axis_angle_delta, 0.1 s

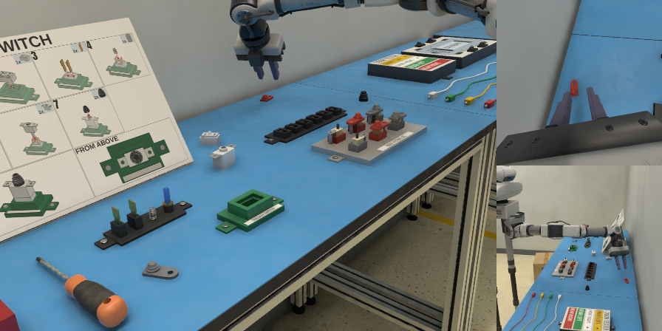R 930 -132 78, 24 -54 -81, -92 -39 -1, 30. Base. Camera 76 815 379, 65 -65 -40, -72 -69 -6

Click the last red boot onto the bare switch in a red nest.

position: 2.1 -0.3 -1.6; rotation: -0.05 -0.04 -1.00 8.1
base: 0.0 0.0 0.0
